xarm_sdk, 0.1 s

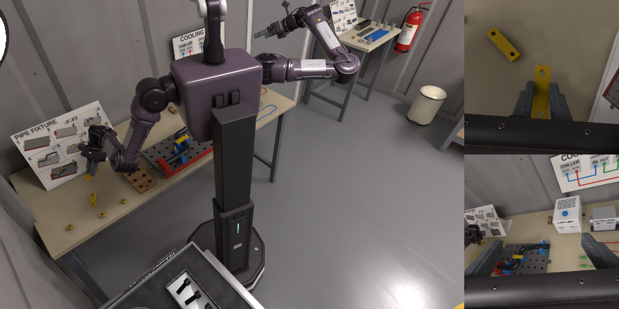R 372 -379 568, 62 61 -50, 51 -79 -33, 110. L 332 562 69, -35 45 -82, 78 62 1, 21. Base. Camera -818 340 1126, 64 -31 -70, -42 -91 0
right.set_servo_cartesian([372.3, -379.2, 567.7, -146.3, -53.3, 4.7])
right.set_gripper_position(850)
left.set_servo_cartesian([332.1, 562.1, 68.9, 179.3, -34.7, 129.0])
left.set_gripper_position(161)
base.move(0.0, 0.0, 0.0)

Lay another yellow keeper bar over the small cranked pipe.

right.set_servo_cartesian([374.3, -379.6, 566.9, -146.3, -53.3, 4.7])
left.set_servo_cartesian([334.4, 529.4, 86.6, 180.0, -35.2, 119.6])
left.set_gripper_position(84)
base.move(0.0, -0.1, 0.0)
